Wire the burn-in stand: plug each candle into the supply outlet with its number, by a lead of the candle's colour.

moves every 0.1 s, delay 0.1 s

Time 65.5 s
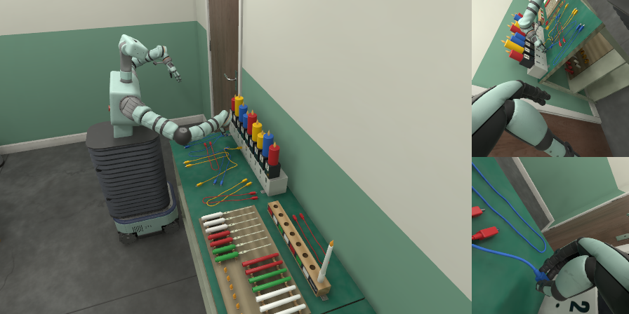C536 R484751648521598508468499595008t512528604i520548605m505548605e433705572 L392706762515598514432500573080t513510603i518411604m503410605e307691789

R504507502500500499500t502513496i499494498m500495498
Rt501512496
hold
hold
R504499501
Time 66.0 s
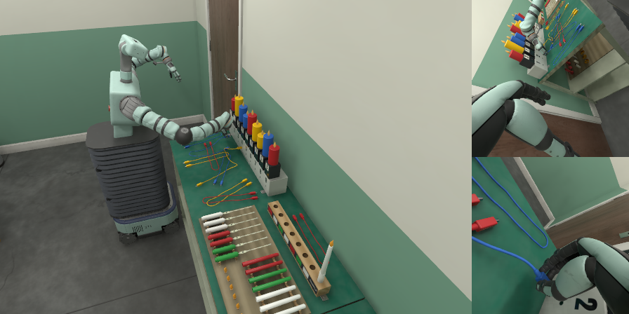C536 R486754649521597508468500595008t512528604i520548605m506549605e433707576 L392706762515598514432500573080t513510603i518411604m503410605e306691789

R508499503499501501500
R509498504499501502500
R509498504
R507498503
R504498501t502513496i499493498m499494497
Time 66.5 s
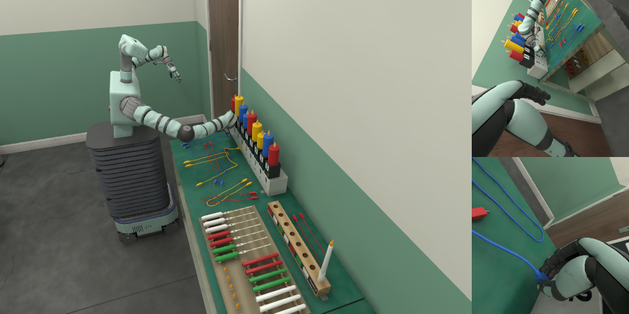C536 R490754652519598507468500595008t512528604i520548605m506549605e436707581 L392706762515598514432500573080t513510603i518411604m503410605e306691789

R503498500t503516495i499492497m499492497
R503498501
R504498500500498500500t503517494
R503499500500496500500t502517494i498492497
R502499500500497500500t501518494i498491497m499492496
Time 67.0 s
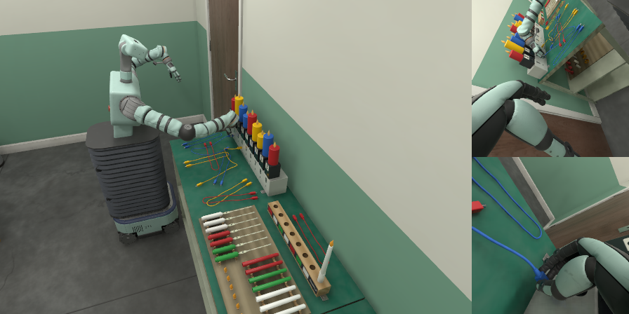C536 R492754652519598507466500594007t513528604i520548605m505548605e437707584 L392706762515598514432500573080t513510603i518411604m503410605e306691789

Rt501520492i497489496m499491495
Rt501522491i497488495m499490495
Rt501523490i497487494m500489494
R501499499t502527487i497485493m500487493
R500499499t504538476i496478488m499481488
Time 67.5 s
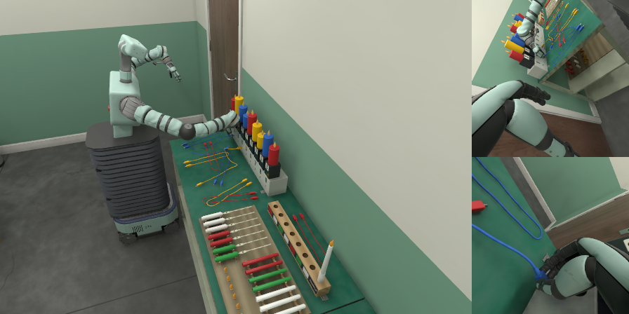C536 R493754652519598507464500593006t513529604i520548605m506548605e437707585 L392706762515598514432500573080t513510603i518411604m503410605e307691789

R499499499t505539475
Rt505540474i496477488m496480487
R501498500500499499500
R503498500501497497500
R504499500502495495500
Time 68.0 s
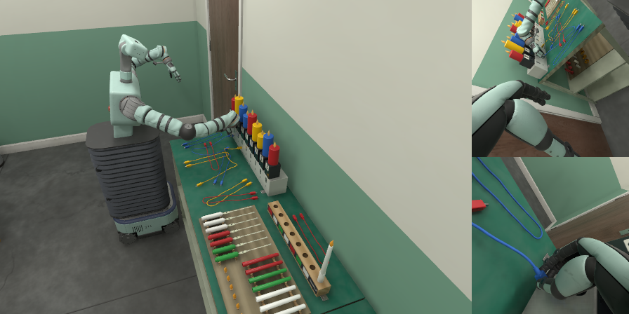C536 R493754652520598508463500593005t514530604i520548605m506548605e437706585 L392706762515598514432500573080t513510603i518411604m503410605e307691789

R505500500503494494500
R506500500503495494500
R506500500502497496500
R507499501501498498500
R507499501t504540473i494477488m497480488
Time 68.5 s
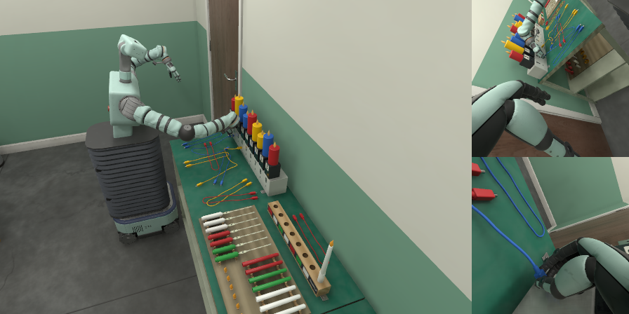C536 R494754652526596513456500590005t515530604i521548605m506548605e437708585 L392706762515598514432500573080t513510603i518411604m503410605e307691789

hold
hold
hold
R500499498
R496499498
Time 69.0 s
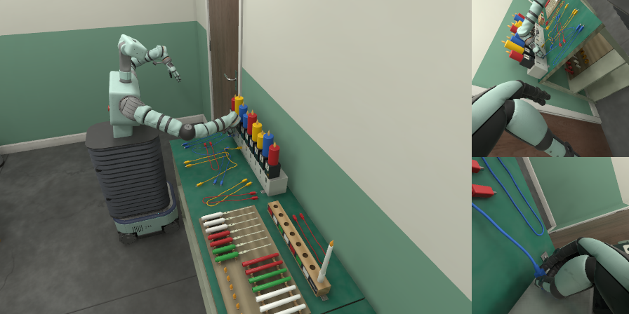C536 R495754653527595513455500589005t516531604i521549606m506548605e437708586 L392706762515598514432500573080t513510603i518411604m503410605e307691789

hold
R497498498
hold
hold
Rt503532482i496482491m498484491
Rt501512496i499494498m499494498
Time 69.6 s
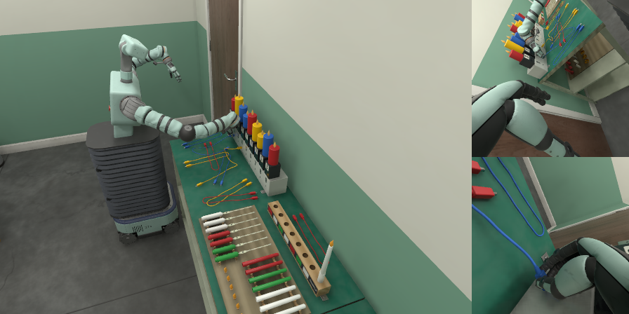C536 R494754652527595513455500589005t515531604i521549606m506548605e436708584 L393706762515598514432500573080t513510603i518411604m503410605e306691789

Rt500499500i501500500m499500500
R498498498i502500500m499500500
R497496498t501500499i501501500m500501499
R496492497t501500499i500502499m500501499
R492485493501499500500t500496499i500505499m500505499
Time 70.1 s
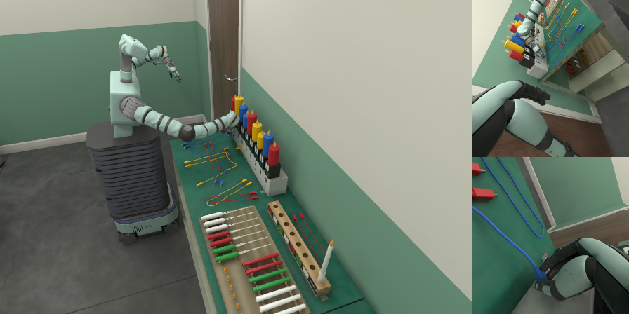C536 R494753652527595513455500589010t514528604i520551606m505550606e436708584 L392706762515598514432500573080t513510603i518411604m503410605e306691789

R488481489501498500500t499494500i500507499m500507500
R488484480501494501500i500505500m500505500
R490489472502490502500t499497501i500502500
R492495466503486503500t499499501i500499500
R494499462502484503500
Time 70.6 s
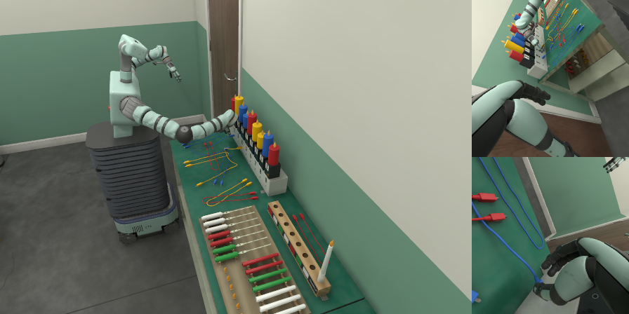C536 R489746644525595518448498585021t514523604i520557605m505556605e434705575 L392706762515598514432500573080t513510603i518411604m503410605e306691789

R495500460502484503500
R495502462502484503500
R496505469502487503500
R498508478501490502500
R499509489500494501500
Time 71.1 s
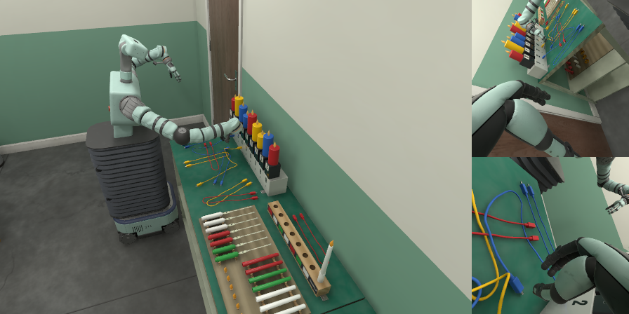C536 R486747625514595528426491567021t513522605i520556605m505556605e433704572 L392706762515598514432500573080t513510603i518411604m503410605e306691789

R499508497
R499504500
hold
hold
R499502502499502502500
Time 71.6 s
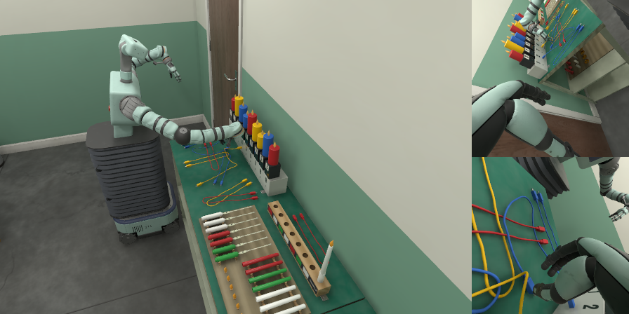C536 R486751622511595528423490563021t513522605i520556605m505556605e433705573 L392706762515598514432500573080t513510603i518411604m503410605e306691789

R499507505498505503500e503500506
R500512508496508504500
R500515510496510504500
R499517509497508503500
R500517506
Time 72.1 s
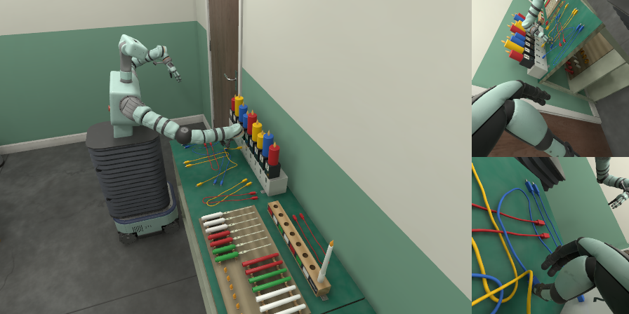C536 R486757626508597523431489572021t513522605i520556605m505556605e434707576 L392706762515598514432500573080t513510603i518411604m503410605e306691789

R500513503500501501500
R499506502500501500500
R499503501
R499503500t500505500i500496500m500496500
hold
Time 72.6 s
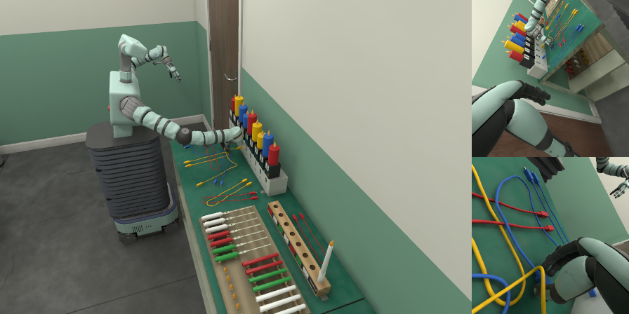C536 R486762627508598521434490575021t513522604i520556605m505556605e434709579 L392706762515598514432500573080t513510603i518411604m503410605e307691789

Rt500505500i500496500m500496500
Rt500506499i500496500m500496500
Rt500504499i500498500m500498500
Rt501508498i499498499m500498499
Rt502515495i498495498m500494497
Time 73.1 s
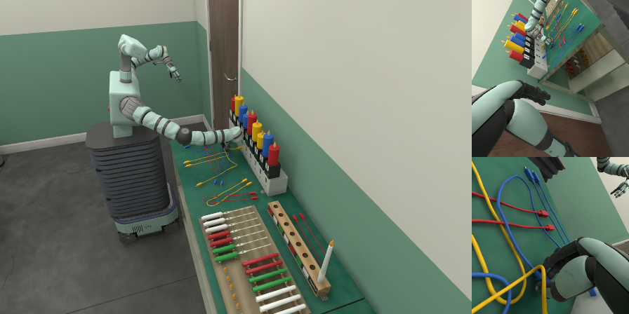C536 R487762627508598520434490575012t512526604i520550605m505550605e434709579 L392706762515598514432500573080t513510603i518411604m503410605e307691789

Rt503523491i498491496m499491495
R498499500t503522491i498490496m499490495
R498495500t503520492
R499487499
R499477498500501500500t502513495i500494498m500493497
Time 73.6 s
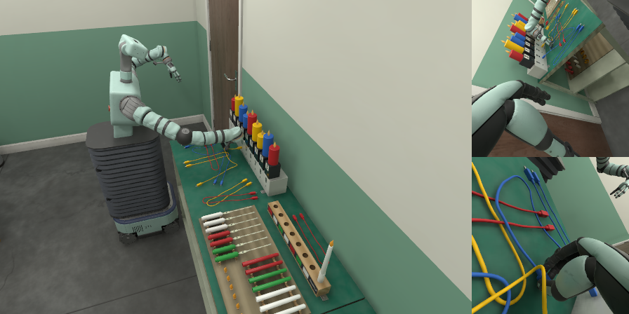C536 R486762627508598521434489574007t512530603i519549604m505549604e434709579 L392706762515598514432500573080t513510603i518411604m503410605e306691789

R500471495499504499500
R503468490499508499500
R506467486498511498500
R507467484497514498500
R507469483497515498500
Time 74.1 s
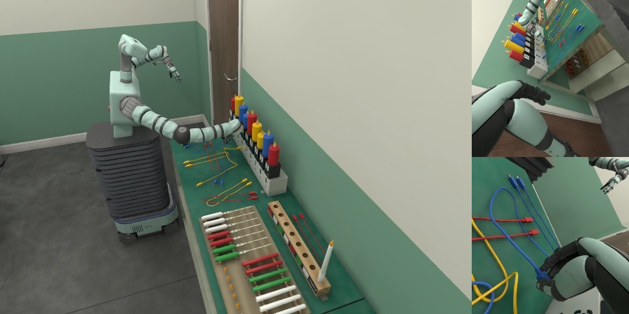C536 R488747623512598517443493582007t513530603i520549604m505549604e432702571 L392706762515598514432500573080t513510603i518411604m503410605e306691789

R508470482497515498500
R510474485497513498500
R512480490498510498500
R512488495499507499500
R510495500
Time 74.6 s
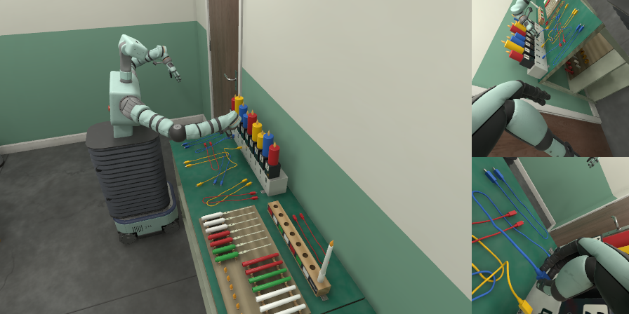C536 R494733615519598508465499594007t513530603i520549604m505549604e430694564 L392706762515598514432500573080t513510603i518411604m503410605e306691789

R506499502
hold
hold
hold
R503499501
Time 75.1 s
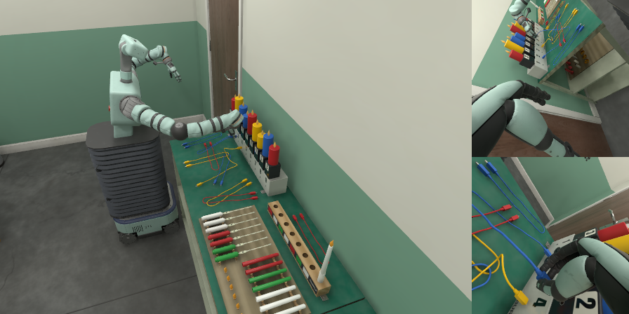C536 R498732615519598507468500595007t513530603i520549604m505549604e432694566 L392706762515598514432500573080t513510603i518411604m503410605e306691789

R508499503
R509499504500499499500
R508498504
R506498502
R504498502t501513496m499494498
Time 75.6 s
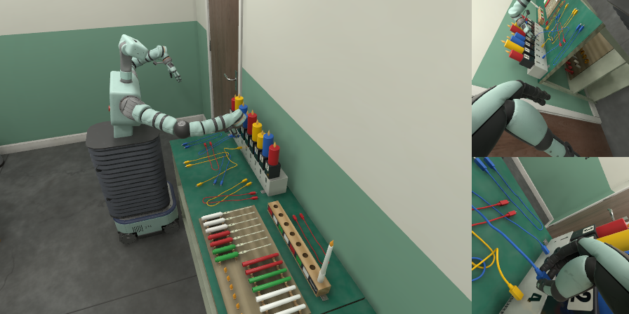C536 R502732617519598507467499594007t513530603i520549604m505549604e435694571 L393706762515598514432500573080t513510603i518411604m503410605e306691789

R503498501
R503499500499499500500
R503499500500497500500
R503498500500496499500
R502498500500497499500t500515494i498492498m500493497
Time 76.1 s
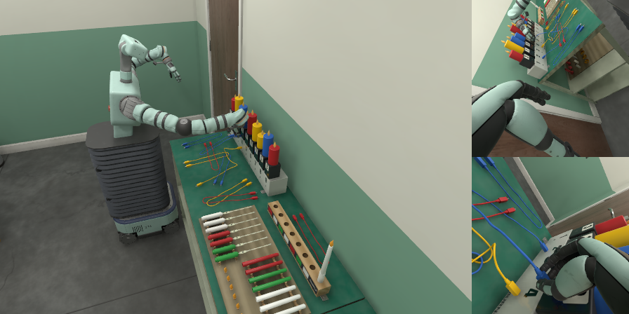C536 R504732618519598507465500594007t513530604i520549604m505550605e437693576 L392706762515598514432500573080t513510603i518411604m503410605e306691789

Rt500518493i498491497m500491496
Rt500519491i498489496m500490495
R501499500500500500500
Rt499520491i498488495m499489495
Rt499520492
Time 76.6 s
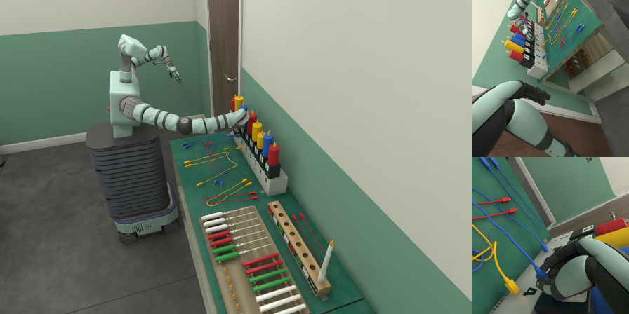C536 R504732618519598508462500592007t514530603i521550605m506550605e437693578 L392706762515598514432500573080t513510603i518411604m503410605e307691789

Rt500524489i497486494m499487494
R502499500501497499500t503536478i495480490m499481489
R504500501501494498500t504538476i495480490
R504500501502494496500i495479490m498480489
R504499501503496495500
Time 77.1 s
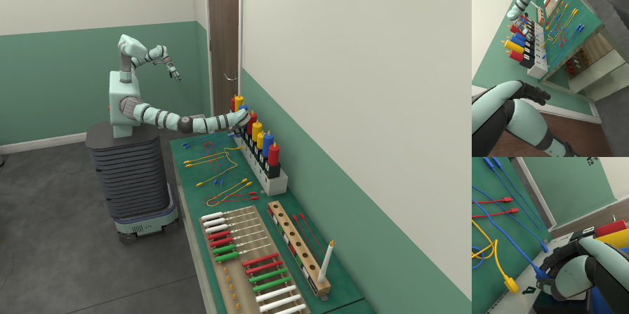C536 R505732618520597509458500591006t514531603i521549604m505549604e438693580 L392706762515598514432500573080t513510603i518411604m503410605e307691789

R506500501502497496500
R506500502i496477488m498479488
hold
R504500500500500499500t501535478i496475487m498479487
hold
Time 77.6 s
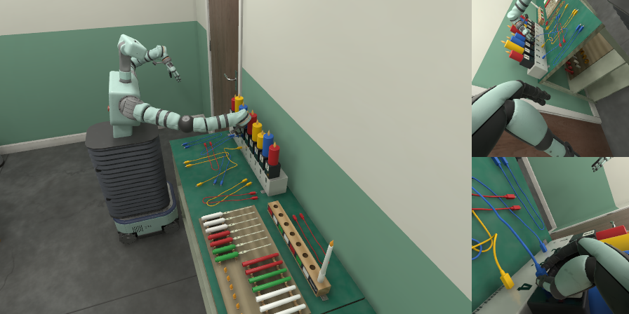C536 R507732618525596513453500588005t516532603i520551606m506549605e439693582 L392706762515598514432500573080t513510603i518411604m503410605e307690789

Rt503536475i495477489
R503500500
R500500499
R496499498
hold
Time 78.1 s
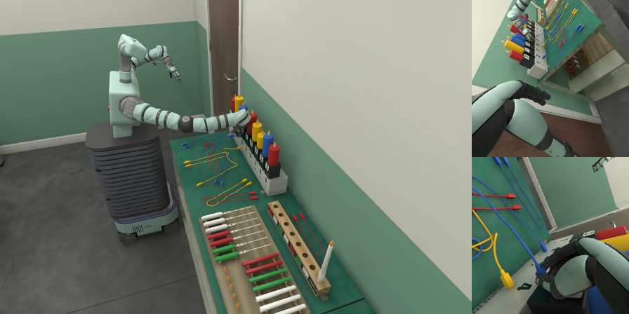C536 R507732618525596513453500588005t517533603i521551606m505549605e439693581 L392706762515598514432500573080t513510603i518411604m503410605e307690789

hold
R497498498
Rt503535478i495478490m499481489
hold
Rt502529483i496482492m499484491
Rt500511496i499494498m500494498
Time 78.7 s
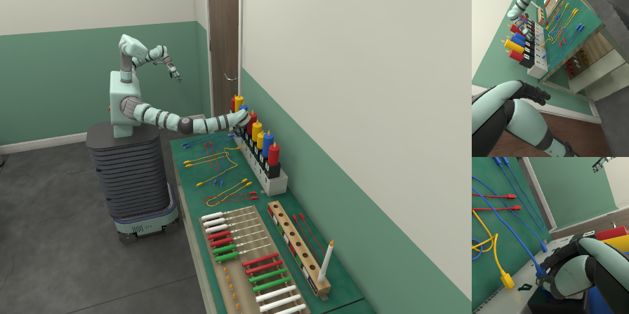C536 R506732618525596513453500588005t516533603i521551606m505549605e438693579 L393706762515598514432500573080t513510603i518411604m503410605e306691789

Rt500499500i501500500m499500500
Rt500499500i501501500m499501500
Rt500499499i500502499m500502499
Rt501499499i500502499m500502499
R498499499t500495500i500504500m500504499
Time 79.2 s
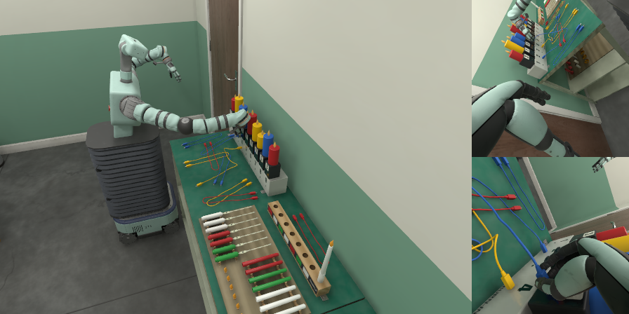C536 R506732618525596513453500588010t515530604i521553606m505552606e438693578 L392706762515598514432500573080t513510603i518411604m503410605e306691789

Rt499494501m500504500
Rt498495501i499502500m500502500
Rt498497501i499499500
Rt498498501i499499500m500501500
R498495499
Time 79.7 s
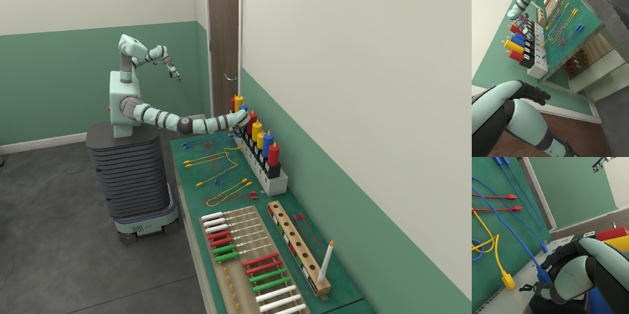C536 R506732618525596513453500588020t514524604i520556606m505556605e438693578 L392706762515598514432500573080t513510603i518411604m503410605e306691789

R496491498t499499500e499494496
R491484496501501500500
R486480494501504500500
R485484494500508500500
R485490495501512501500
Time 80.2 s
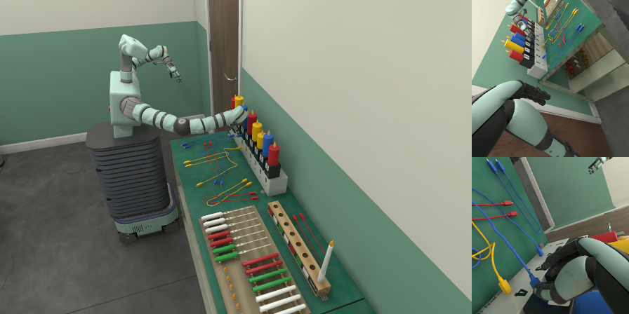C536 R502726616526596512457500590021t513523604i520556606m505557605e435691571 L392706762515598514432500573080t513510603i518411604m503410605e306691789

R487495497501515501500
R488498498501517501500
R489499498501518501500
R489499497502518501500
R488500497502517501500
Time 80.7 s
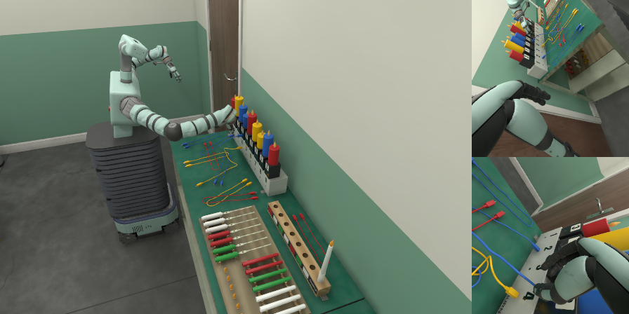C536 R496724614527596505487499599021t513523604i520556606m505557605e426689557 L392706762515598514432500573080t513510603i518411604m503410605e306691789

R488500497501517501500
R489501497501518500500
R489503498501518500500
R489504498501518501500
R489505497501518501500
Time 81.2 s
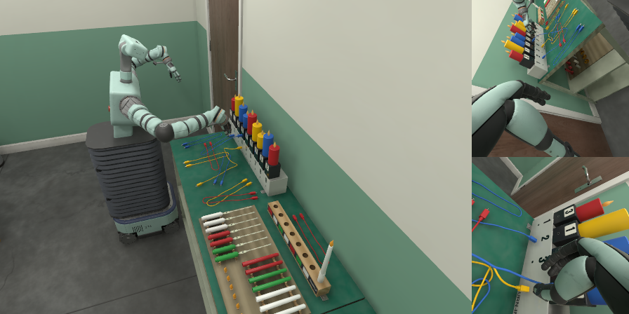C536 R490726613527596497521497598021t513523604i520556606m505557605e418684548 L392706762515598514432500573080t513510603i518411604m503410605e307691789

R489505497502517500500
R489504498502517500500
R489504498501518500500
R489505498501518500500
R489505498501518500500
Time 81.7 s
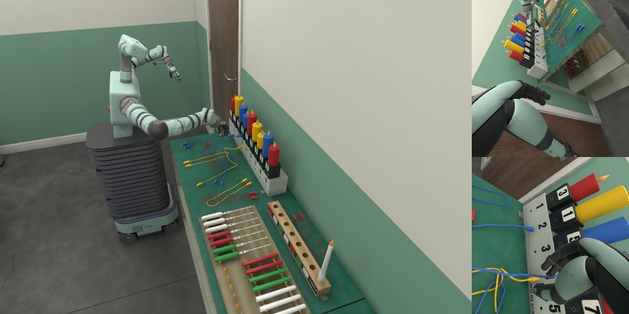C536 R484729612525596491553495585021t513523604i520556606m505557605e412679544 L392706762515598514432500573080t513510603i518411604m503410605e307691789

R489505497501518500500
R489504497501518500500
R489504497501518500500
R490504498501518499500
R490505498501518499500
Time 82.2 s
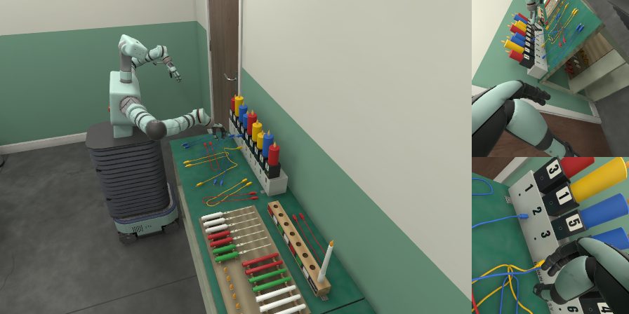C536 R478733610521597485578493562021t513523604i520556606m505557605e410678542 L392706762515598514432500573080t513510603i518411604m503410605e307691789

R489505497501518500500e505503504
R489505498501518500500
R489504498501518499500
R489505497501518499500
R489505497501518500500
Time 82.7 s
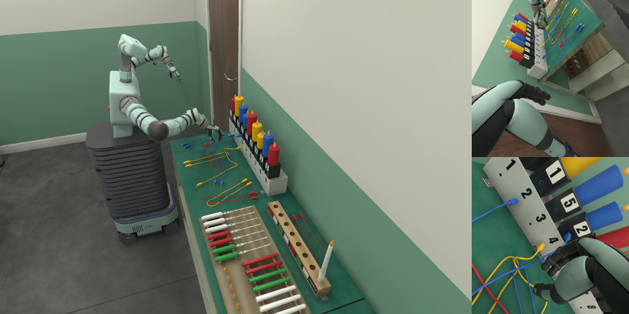C536 R473736609516597480594491532021t513523604i520556606m505557605e412680543 L392706762515598514432500573080t513510603i518411604m503410605e306690789

R489505497501518500500
R490505498501518499500
R490504498500518499500
R490504497500518499500
R490504497500516499500
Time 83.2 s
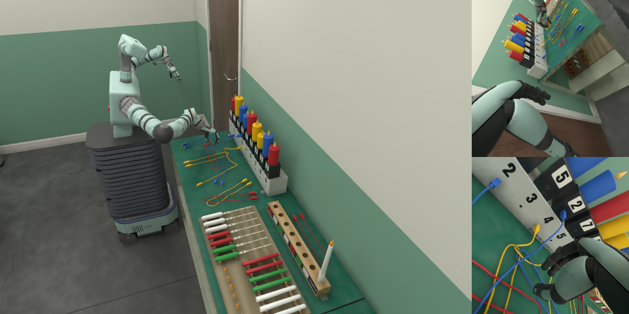C536 R467739608510597477599489498021t513523604i520556606m505557605e416686547 L392706762515598514432500573080t513510603i518411604m503410605e306690789

R492503498500512499500
R495501498500508499500
R497500499500504500500
hold
hold
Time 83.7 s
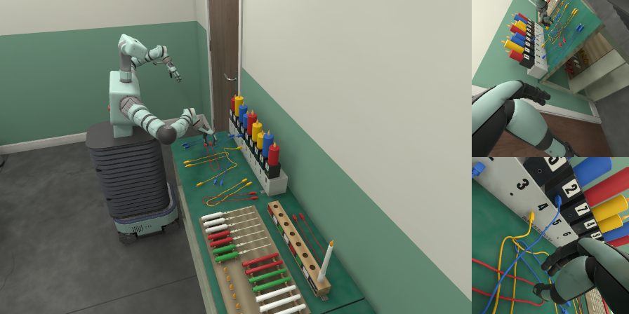C536 R465741607507597476598488482021t513523604i520556606m505557605e419689550 L392706762515598514432500573080t513510603i518411604m503410605e306690789

B500499500
B500493500
B500481501
B499467501
B499455502
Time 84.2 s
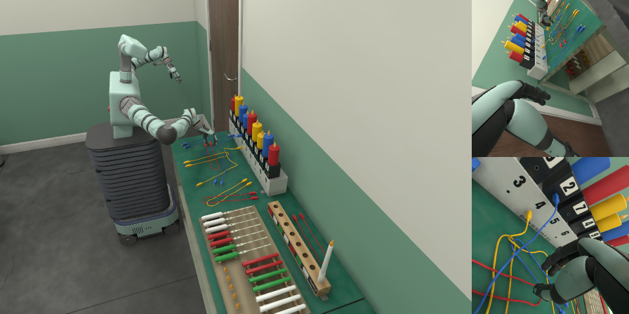C536 R466740603507597475598488482021t513523604i520556606m505557605e420689546 L393707759515598513431501573080t513510603i518411604m503410605e307690786

B499447502
B499441502
B498439502
B498441502
B499446502
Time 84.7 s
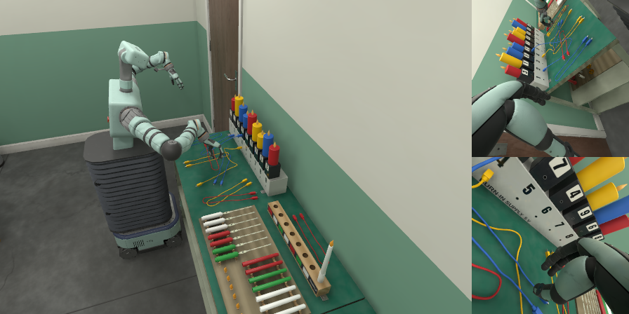C536 R476741573507597476598489483021t513523604i520556606m505557605e430689519 L402706728515598514431500572080t513510603i518411604m503410605e315690758

B499454502
B499465501
B500477501
R498496504
hold
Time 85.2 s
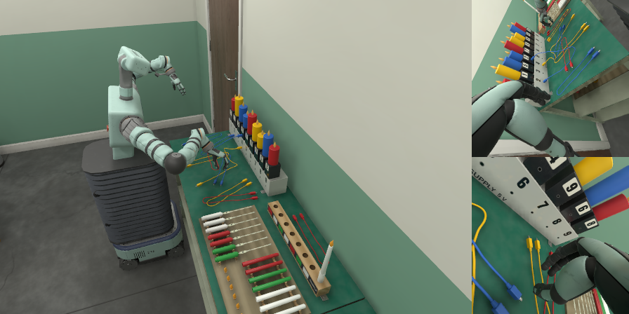C536 R482741554507597476598489483021t513523604i520556606m505557605e437689498 L408706708514598514430500572080t513510603i518411604m503410605e321691736

hold
hold
hold
hold
hold
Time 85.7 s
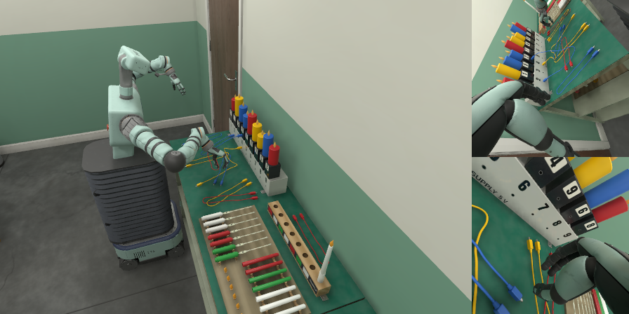C536 R482741556507597476598488483021t513523604i520556606m505557605e437689498 L407706710515598514431500572080t513510603i518411604m503410605e321690736

hold
hold
hold
R499509496
R500521493500501501500
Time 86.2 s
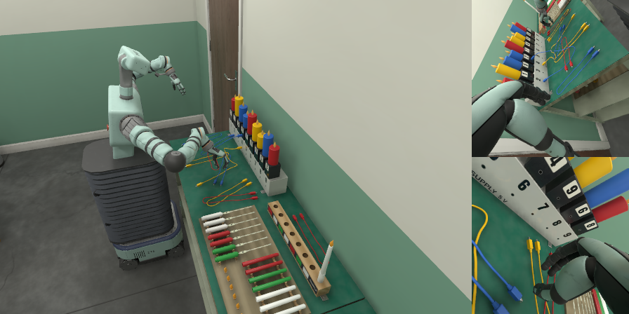C536 R482741556507597476598488483021t513523604i520556606m505557605e437689498 L407706710515598514430500572080t513510603i518411604m503410605e321690736

R500531491
R500535490501501501500
R500533491
R500526493500500500500
R500517495
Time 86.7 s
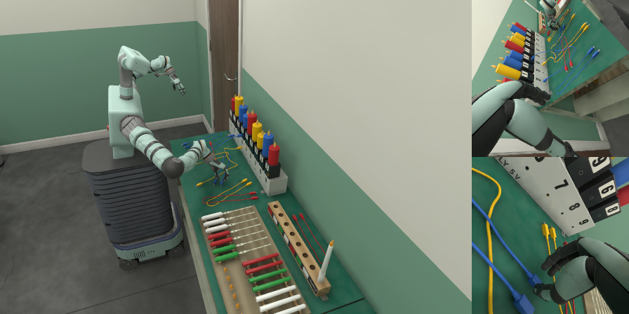C536 R482759551505597476598490482021t513523604i520556606m505557605e435696497 L407706710515598514430500572080t513510603i518411604m503410605e321690736

R500509497
R499503499
hold
R500502498t500504501i500494500m500495500
hold
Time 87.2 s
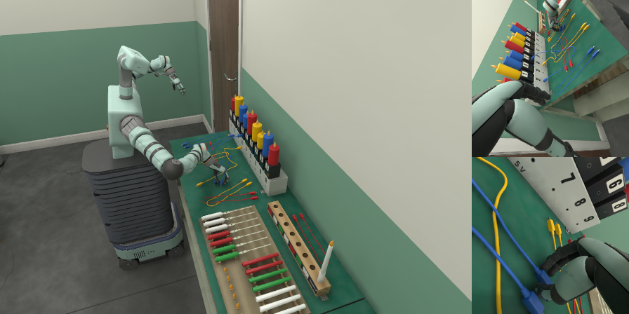C536 R482762550505597476598490482020t512523604i520556606m505556605e434699497 L407706710515598514430500572080t513510603i518411604m503410605e321690736

Rt501504500i500494499m500495500
Rt501506500m500495500
Rt501508498i500496499m500497499
Rt502516495i499493498m500494497
Rt503523490i498489496m500491495
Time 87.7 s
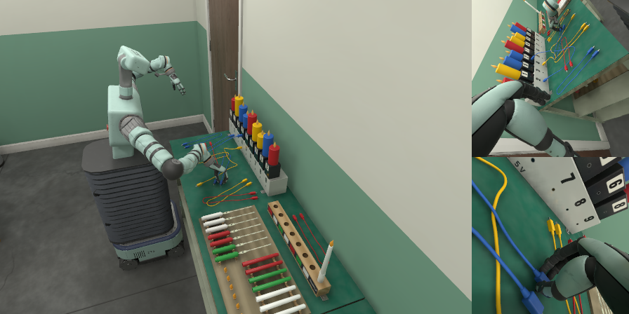C536 R482762550505597476598490482010t512527605i520548605m505550605e434699497 L407706710515598514430500572080t513510603i518411604m503410605e321690736

Rt504523490i498489496m499490495
R500499499i498488496m499490495
R499495499
R499488499500499500500
R500478500500498500500t503514495i498492496m500493497
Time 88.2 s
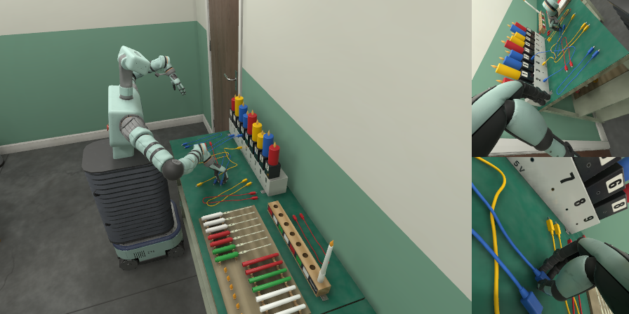C536 R482761550505597476598490482007t512530604i520548605m505549605e434698497 L407706710515598514430500572080t513510603i518411604m503410605e321690736

R500474503500495500500t502511497i498494497m500495498
R501475507500491500500t502509497m500496498
R502481510500487501500i499494498
R504488512500485501500
R504493513500484500500t503513496i499493498m499495498
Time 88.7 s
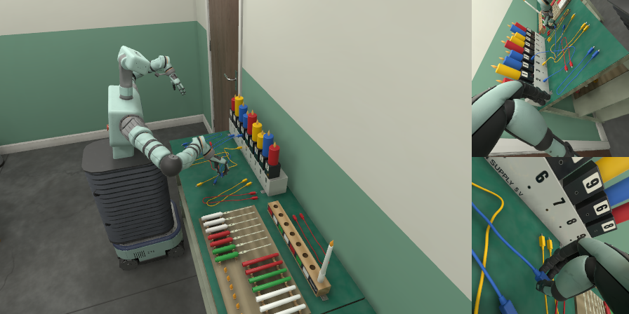C536 R484750554508597477600491499008t512528604i520548605m505549605e434691495 L407706710515598514430500572080t513510603i518411604m503410605e321690736

R504495512500483500500t503515495i498492497m499494497
R503495512500483501500i498491497
R503496513500483501500t502515495
R504496513501483501500
R504496513501483501500
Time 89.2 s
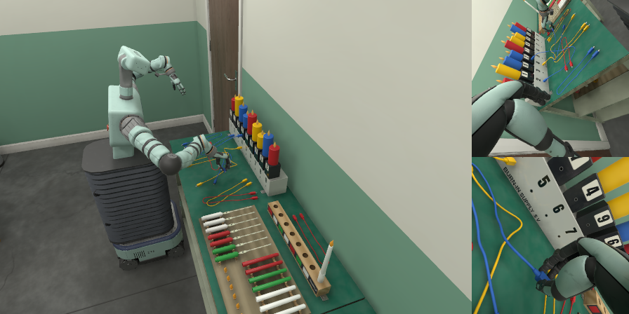C536 R487748562514597481594493533007t512529604i520547605m505549604e433689494 L407706710515598514430500572080t513510603i518411604m503410605e321690736

R503496512500483500500
R503496512500483500500e502495502
R504495513500483501500
R504495512500483501500t503514496i498492497m500495499
R503496512500483501500
